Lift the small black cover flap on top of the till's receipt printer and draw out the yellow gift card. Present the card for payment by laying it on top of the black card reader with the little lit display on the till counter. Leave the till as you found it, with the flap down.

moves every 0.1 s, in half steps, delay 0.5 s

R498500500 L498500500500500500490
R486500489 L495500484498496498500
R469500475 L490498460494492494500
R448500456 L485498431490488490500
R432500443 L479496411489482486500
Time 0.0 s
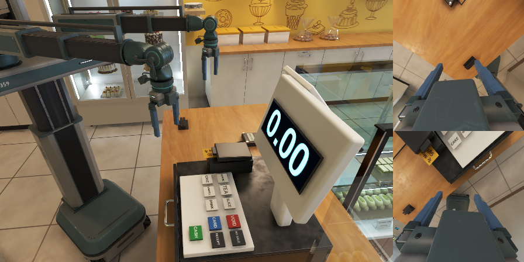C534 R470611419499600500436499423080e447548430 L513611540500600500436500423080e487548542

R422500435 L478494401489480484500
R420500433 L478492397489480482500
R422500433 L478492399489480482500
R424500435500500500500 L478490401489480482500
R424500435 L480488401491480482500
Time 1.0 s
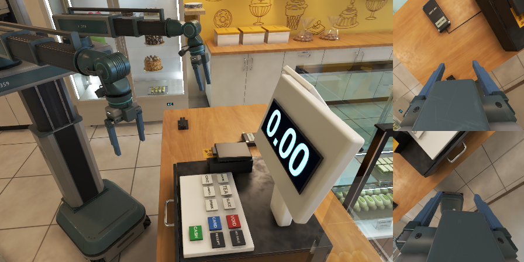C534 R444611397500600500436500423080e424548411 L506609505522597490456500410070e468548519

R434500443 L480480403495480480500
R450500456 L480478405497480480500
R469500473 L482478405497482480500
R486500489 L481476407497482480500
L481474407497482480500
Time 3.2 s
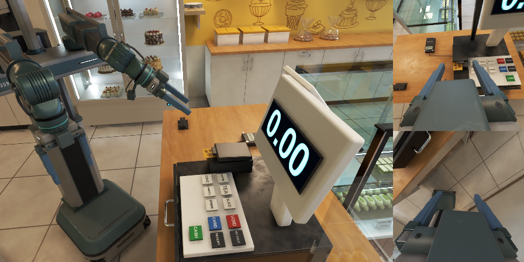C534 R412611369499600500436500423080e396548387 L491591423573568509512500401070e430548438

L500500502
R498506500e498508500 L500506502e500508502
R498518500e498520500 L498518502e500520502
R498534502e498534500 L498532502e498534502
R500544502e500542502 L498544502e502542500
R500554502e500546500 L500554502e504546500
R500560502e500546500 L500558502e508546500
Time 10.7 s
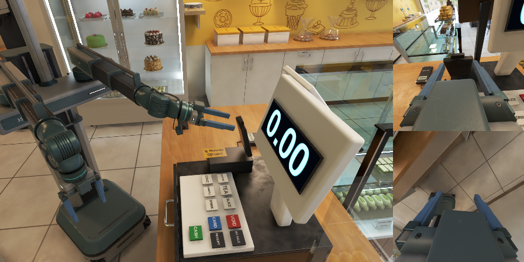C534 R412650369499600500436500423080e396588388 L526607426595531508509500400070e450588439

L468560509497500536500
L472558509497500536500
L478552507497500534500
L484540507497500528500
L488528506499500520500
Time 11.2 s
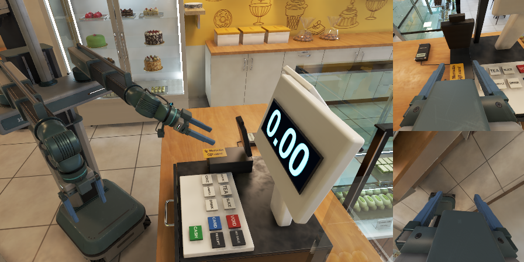C534 R412650369499600500436500423080e396588388 L509624426581558507509500400070e442588441

L492514504500500512500
hold
hold
L500500502
L500502502500500502500
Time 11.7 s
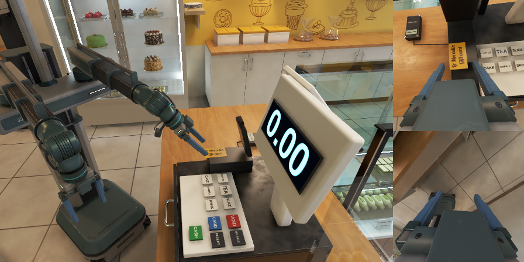C534 R412650369499600500436500423080e396588388 L503637428562578505509500400070e447588443

L504514502500498512500
L508524502497498520500
L508526500497500522500
L500520500499500518500
L498510502500500510500
L500504502500500504480
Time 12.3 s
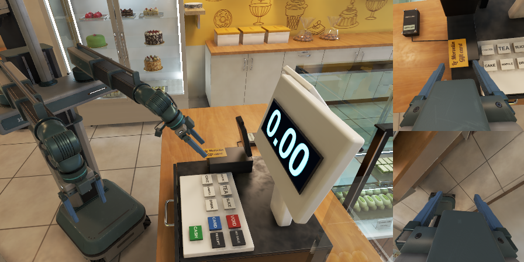C534 R412650369499600500436500423080e396588388 L503638428559581505509500400070e449588443

L502500502
hold
hold
L500498502
hold
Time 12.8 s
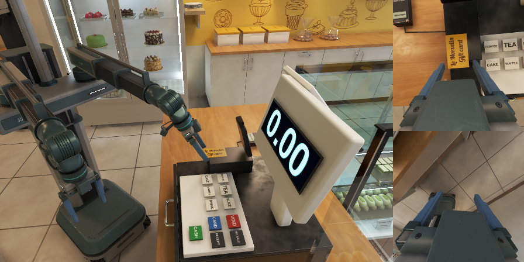C534 R412650369499600500436500423080e396588388 L504644428545589505510500400070e458588443

hold
L500500500500500500496
hold
hold
hold
L482494505500500494500
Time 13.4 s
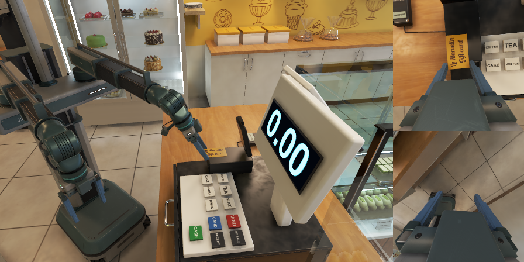C534 R412650369499600500436500423080e396588388 L505644428545589505510500400054e458588443

L466486511500500488500
L459480532501500484500
L466480559501500484500
L489486582500500488500
L514490595500500492500
L538496596
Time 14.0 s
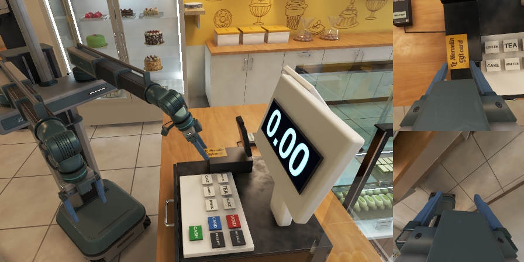C534 R412650369499600500436500423080e396588388 L504643428546589505510500400054e457588443

L551498590
L559500584
L563502580500500502500
L569502577
L571502571500500502500
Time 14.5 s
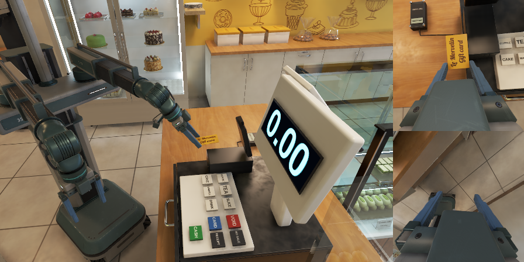C534 R412650369499600500436500423080e396588388 L499639445556583505509500400054e446588459

L576502567
L578502565500500502500
L580504563500500502500
L582502561500500502500
L586502557500500502500
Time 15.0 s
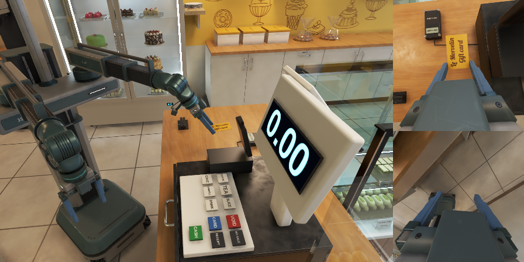C534 R412650369499600500436500423080e396588388 L515640467556583505509500400054e459588478

L586502553500500502500
L588502551500500502500
L588502549
L588502547500500502500
L586502545
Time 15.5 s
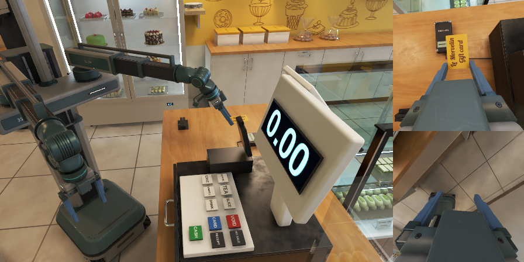C534 R412650369499600500436500423080e396588388 L536641484553584505509500400054e480588492

L573500535
L551500524500500500500
L526500513
hold
L498498502
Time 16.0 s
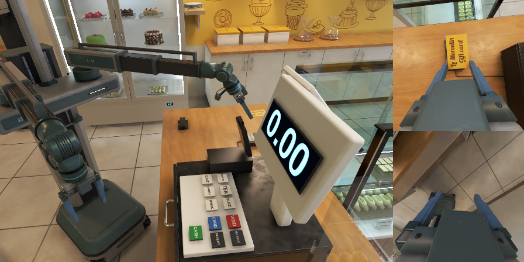C534 R412650369499600500436500423080e396588388 L560641498551586505509500400054e504588503

hold
L498500500
R498508500e500508500 L498508500e500508500
R498520500e500520500 L498520500e500520500
R500534502e500534500 L498534500e500534502
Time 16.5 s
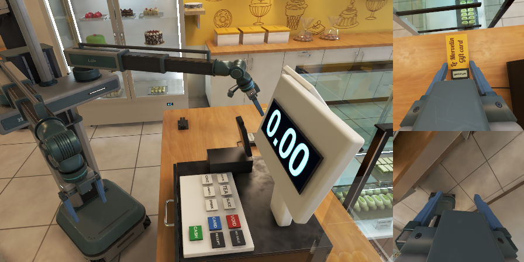C534 R412650369499600500436500423080e396588388 L572642504551586504509500400054e516588507

R500546502e500542502 L500546500e504542500
R498558502e500546500 L498558500e510546500
R498558500e498546500 L498556502e508546502
R498558500e498544500 L498554502e504544502
R498558500e500544500 L498552500e502544500
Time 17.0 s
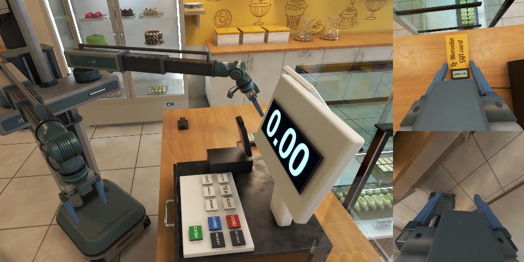C534 R412652369499600500436500423080e396590388 L572644504551586504509500400054e516590507

R498558500e500544500 L500552500e502544500
R498556500e500544500 L500552500e502544500
R500558502e500544500 L498552502e502544502
R500558502e500544502 L498552502e502544502
R498552502e500544500 L498546500e498544502
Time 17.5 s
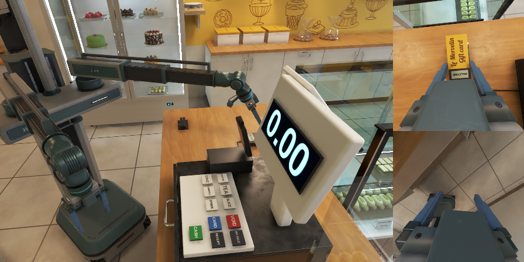C534 R412664369499600500436500423080e396602388 L572656504549587504509500400054e516602507

R498540500e498540500 L498536500e494540500
R498522500 L498518500
hold
hold
hold
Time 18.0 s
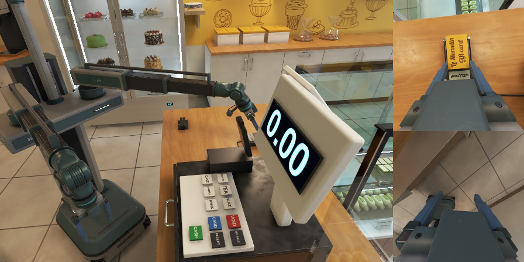C534 R412677369499600500436500423080e396614388 L572669504549587504509500400054e516614507

hold
L500508502500500510500
L500516502497500518500
L502516502497500518500
L500510502500500512500
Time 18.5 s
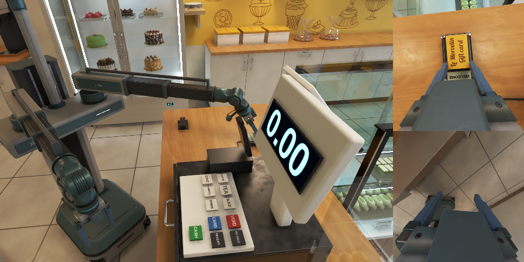C534 R412682369499600500436500423080e396620388 L572674504551586505509500400054e516620507

L502504504500500508500
L502500502500500502513
L502498502
hold
hold
